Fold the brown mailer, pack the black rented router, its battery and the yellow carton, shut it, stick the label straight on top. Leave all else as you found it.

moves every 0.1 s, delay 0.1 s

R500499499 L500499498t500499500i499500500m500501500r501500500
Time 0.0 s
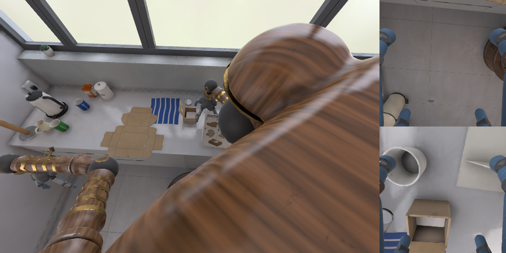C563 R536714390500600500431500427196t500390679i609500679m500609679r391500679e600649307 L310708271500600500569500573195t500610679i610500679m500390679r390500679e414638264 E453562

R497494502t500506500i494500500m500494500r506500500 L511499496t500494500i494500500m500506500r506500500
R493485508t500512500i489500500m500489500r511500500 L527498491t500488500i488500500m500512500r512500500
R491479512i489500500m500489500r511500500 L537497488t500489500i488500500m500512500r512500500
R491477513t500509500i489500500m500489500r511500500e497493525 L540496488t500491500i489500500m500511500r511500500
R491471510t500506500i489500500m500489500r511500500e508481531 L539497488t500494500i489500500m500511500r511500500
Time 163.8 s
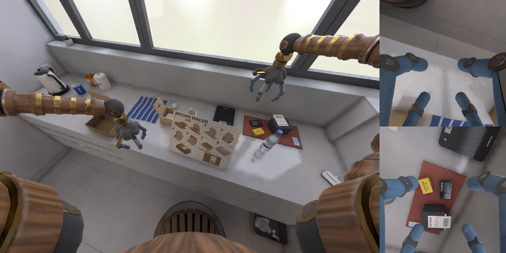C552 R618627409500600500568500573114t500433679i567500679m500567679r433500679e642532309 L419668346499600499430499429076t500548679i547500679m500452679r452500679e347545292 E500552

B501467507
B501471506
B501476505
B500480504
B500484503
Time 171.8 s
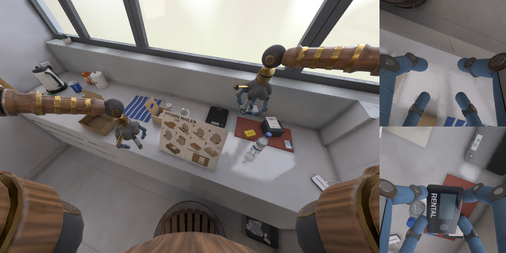C552 R586626377500600501570499572070t500454677i546510677m507544676r457491676e652532299 L419668347500600500430499429076t500548679i547500679m500452679r452500679e347545292 E500552

Rt502520492i469471485
Rt502520492r526528488
Rt502520492 B501503501
Rt502520492 B502509504
Rt502520492 B503515506
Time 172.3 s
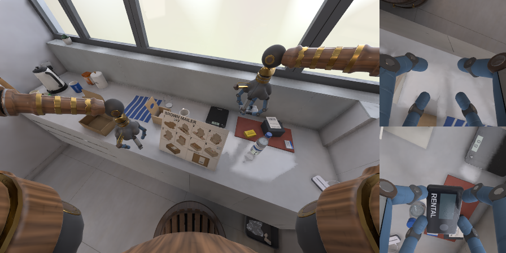C552 R585627377500600500570500572070t500454677i546510677m506544676r457491676e650532299 L419668347499600500430499429076t500548679i547500679m500452679r452500679e346545292 E500552

Rt502520492 B504521508
Rt502520492 B506527511
Rt502520492 B507532513
Rt502520492 B508537515
Rt502520491r526528487 B508543517
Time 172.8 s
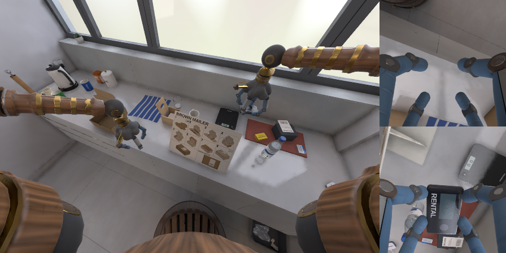C552 R586627377500600500570500572070t500454677i546510677m506544676r457491676e651532298 L419668347499600499430499429076t500548679i547500679m500452679r452500679e347545292 E500552

Rt502520491 B509548520
Rt502520492 B510551521
Rt502520492 B511555523
Rt502520492 B511559524
Rt502520492 B512562525
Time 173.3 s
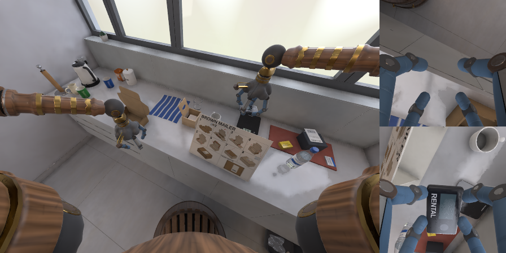C552 R586627377500600500570500572070t500454677i546510677m506544676r457491676e651532298 L419668347499600499430499429076t500548679i547500679m500452679r452500679e347545292 E500552

Rt502520492 B513564526
Rt502520492 B513566527
Rt502520492 B513568528
Rt502520492 B513569528
Rt502520492 B513569528
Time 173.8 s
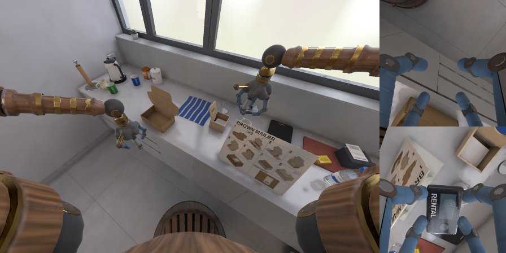C552 R586627377500600500570500572070t500454677i546510677m506544676r457491676e651532298 L419668346499600499430499429076t500548679i547500679m500452679r452500679e347545292 E500552

Rt502520492 B513568528
Rt502520492 B513567528
Rt502520492 B512566527
Rt502520492 B512565526
Rt502520492 B512562525
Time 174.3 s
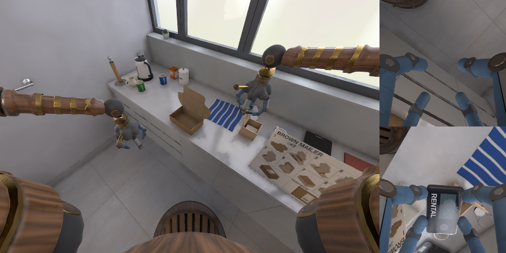C552 R586627377500600500570500572070t500454677i546510677m506544676r457491676e651532298 L419668346500600499430499429076t500548679i547500679m500452679r452500679e347545291 E500552

Rt502520492 B512559524
Rt502520492 B511555523
Rt502520492 B510551521
Rt502520492 B509547519
Rt502520492 B508543517
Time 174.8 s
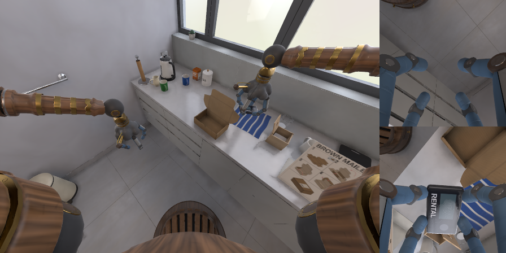C552 R586626377500600500570500572070t500454677i546510677m506544676r457491676e652532298 L419668346500600499430499429076t500548679i547500679m500452679r452500679e348545291 E500552

Rt502520492 B508537515
Rt502520492 B507532513
Rt502520492 B505526511
Rt502520492 B504521509
Rt502520492 B503515506
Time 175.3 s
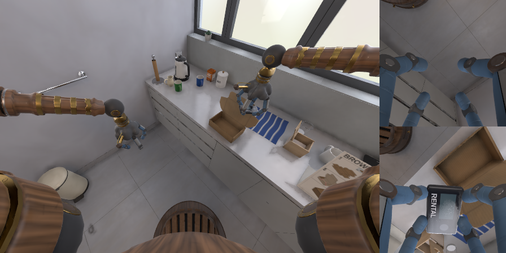C552 R586626377500600500570500572070t500454677i546510677m506544676r457491676e652532298 L420668346500600499430499429076t500548679i547500679m500452679r452500679e348545292 E500552

Rt502520492 B502508503
Rt502520492
Rt502520492
Rt502520492
Rt502520492
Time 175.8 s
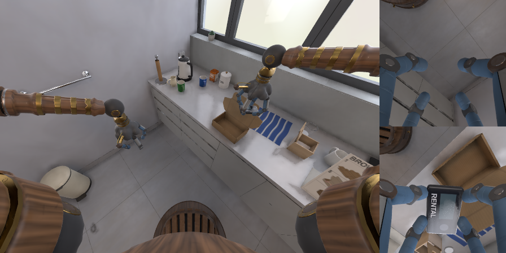C552 R586627377500600500570500572070t500454677i546510677m506544676r457491676e651532298 L419668347499600500430499429076t500548679i547500679m500452679r452500679e347545292 E500552

Rt502520492
Rt502520492
Rt502520492
Rt502520492
Rt502520492
Rt502520492
R500504500500498500500t502520492
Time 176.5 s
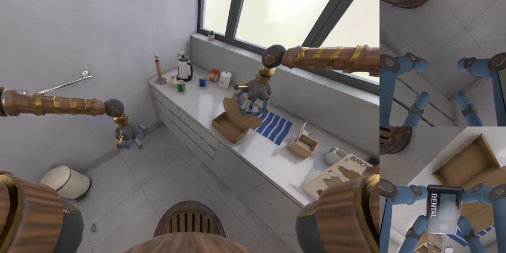C552 R586627377500600500570500572070t500454677i546510677m506544676r457491676e651532298 L419668347500600499430499429076t500548679i547500679m500452679r452500679e347545292 E500552

R499521505500491500500t502520492
R499536510500485500500t502520492e497528517
R500542512500483500500t502520492e495529518
R500542512501482500500t502520492e495528516
R499541511501482500500t502520492
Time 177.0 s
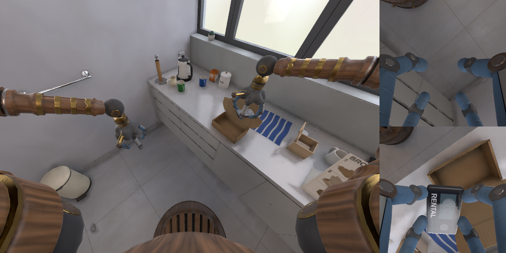C552 R586645382500600499549501587070t500454677i546510677m506544676r457491676e650545305 L419668347500600499430499429076t500548679i547500679m500452679r452500679e347545292 E500552

R499540510501482500500t502520492
R499541511501482500500t502520492e492530515
R499542511501483500500t502520492e491528514
R499541511501483499500t502520492e490530514
R499535510501485499500t502520492e491526512
